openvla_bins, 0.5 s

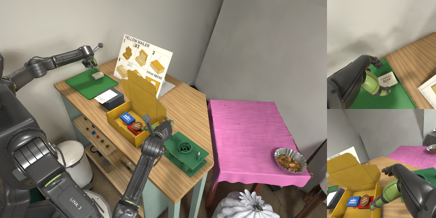R -37 66 982, -43 -11 90, 87 -33 37, 96, tips 15 -12 123, 21 106 124, 4 106 125, -13 107 122, -28 104 102. L -472 -287 1530, 23 58 79, 68 49 -55, 67, tips 15 -6 124, 23 -87 125, 6 -88 126, -10 -40 66, -21 -40 59. Base. Camera 883, 0 -75 -67

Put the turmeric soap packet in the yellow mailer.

128 128 128 128 128 128 255 128 128 128 128 128 128 128 128 128 128 128 128 128 128 128 129 153 151 128 128 128 177 128 128 128 128 128 128 128 128 128 128 128 128 128 128 128 128 128 128
